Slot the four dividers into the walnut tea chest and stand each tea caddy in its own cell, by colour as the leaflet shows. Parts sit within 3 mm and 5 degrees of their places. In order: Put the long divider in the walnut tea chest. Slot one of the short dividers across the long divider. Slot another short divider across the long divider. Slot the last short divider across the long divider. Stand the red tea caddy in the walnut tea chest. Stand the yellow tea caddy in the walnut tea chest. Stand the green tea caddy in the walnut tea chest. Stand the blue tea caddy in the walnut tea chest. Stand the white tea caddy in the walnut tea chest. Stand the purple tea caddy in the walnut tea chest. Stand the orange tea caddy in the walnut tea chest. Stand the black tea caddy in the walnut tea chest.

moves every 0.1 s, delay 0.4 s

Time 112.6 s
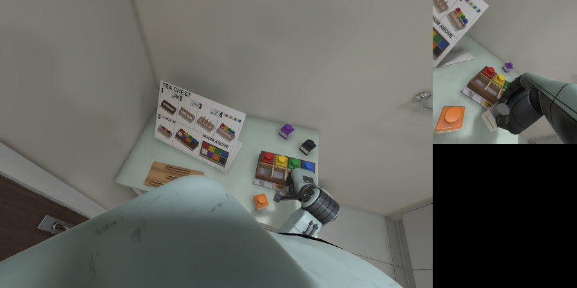C557 R570692324501600503531497595025t520533648i530578650m508577650r487551567e508666236 E562557

R491493517500518500500
R491494516500518500500
R491494517500518500500
R491493517500518500500
R491493517500518501500
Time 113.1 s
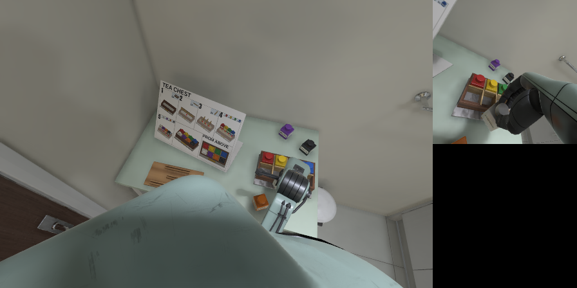C557 R565689333503600504562496579025t520533648i530578650m508577650r487551567e509666236 E562557

R491494517501518501500
R491494517500518500500
R491494516500518500500
R491495517500518500500
R491496516500517500500
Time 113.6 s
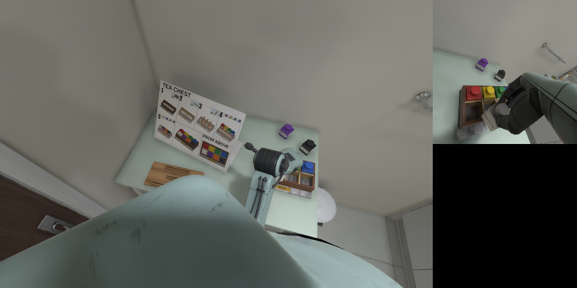C557 R560685343503600503585496552025t520533648i530578650m508577650r487551567e513666245 E562557

R492497514500515500500
R495499510500512500500
R497501506500506501500
R499502502499502501500
hold
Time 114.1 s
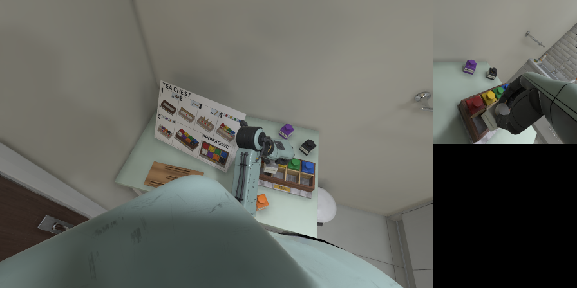C557 R555683352504600502598495518025t520533648i530578650m508577650r487551567e514663263 E562557

hold
R499508499501499500500
R499517498t500510498
R499520497
R500521498
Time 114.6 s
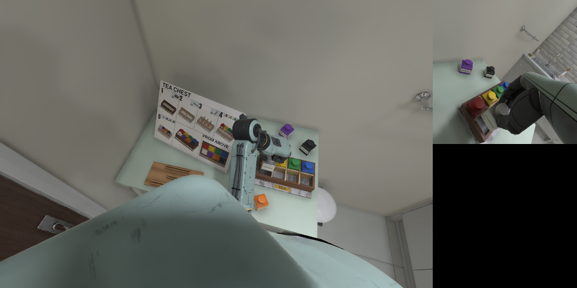C557 R554683354504600501599496512025t520533648i530578650m508577650r487551567e514662267 E562557

R500522499
R500522500
R500522500
R500520500
R500513500
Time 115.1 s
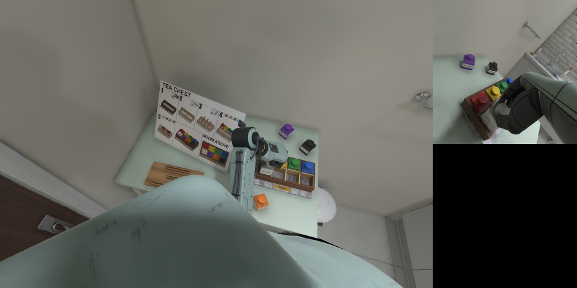C557 R554693353504600502599496513025t519533648i530578650m508577650r487551567e513664263 E562557

R500505500
R500501500
hold
hold
R500500500t500507499i500496499m500496499
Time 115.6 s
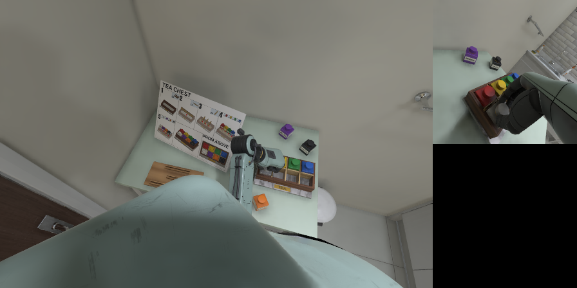C557 R554703353504600502599496513025t519533648i530578650m508577650r487551567e513664260 E562557

R500501500t500502500i500499500m500499500
Rt500499500i500501500m500501500
hold
Rt500499500i500501500m500501500
Ri500501500m500501500
Rt500497500i500503500m500503500
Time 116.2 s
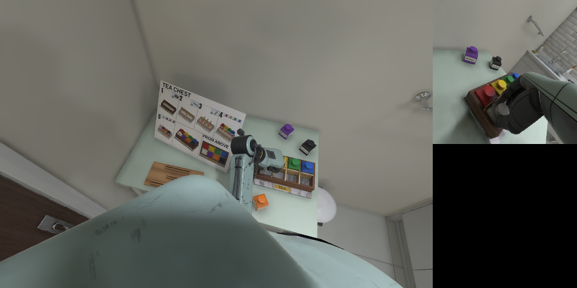C557 R554703353504600502599496513027t519532649i531578650m508578650r487551567e513664260 E562557

Rt500494500i500506500m500506500r500499504
Rt501495500r500498506
Rt501499500r500499506
R500498500r500499507
R500488500t500501500r500499506
R501478502500499500500r500499505
R507474511500493500500
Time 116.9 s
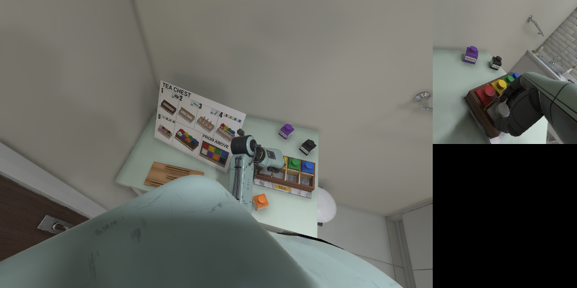C557 R554703353504600502599496513039t519526649i531585650m508584650r487550571e513664260 E562557

R513475520500487500500
R517482527500484500500
R519491530500482500500
R519497531500481500500
R519500530500481499500
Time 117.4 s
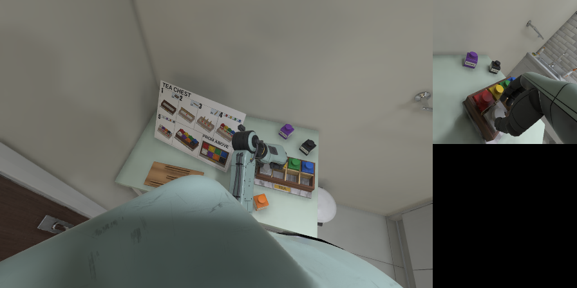C557 R555695355504600502598496517039t519527649i531585650m508585650r487548579e514664262 E562557

R519502530501481499500
R519504531501481500500
R519505531501481500500
R519505530501481500500
R519506530501480500500
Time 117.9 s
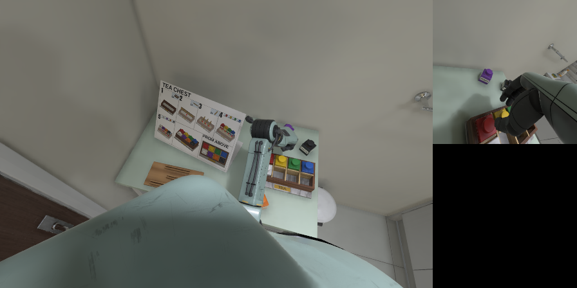C557 R565690371503600502587496549039t520527649i531585650m508585650r487548580e519661271 E562557

R519506531501480500500
R519506531501481500500
R519506530501481500500
R518507529501482500500
R518507528501483500500
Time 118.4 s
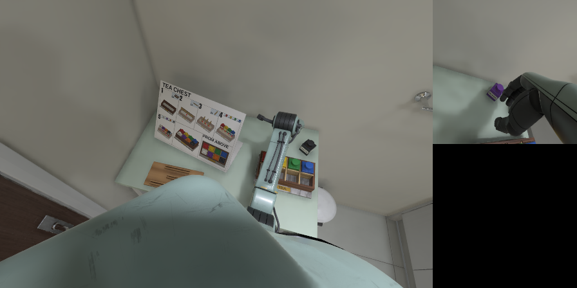C557 R575693388502600502563497577039t520527649i531585650m508585650r487548580e528655282 E562557

R516507525501484500500
R513507521501487500500
R507507513501492500500
R503506505
R500504500
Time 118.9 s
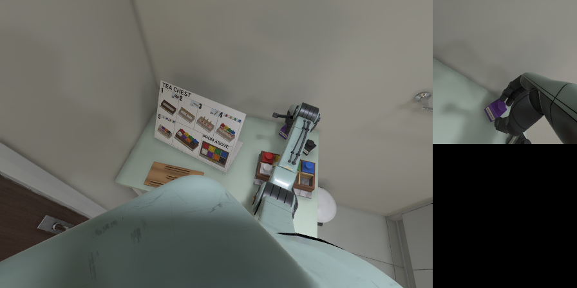C557 R585696405501600502532497595039t520527649i531585650m508585650r487548580e540643296 E562557

hold
hold
hold
R500507500
R500513500
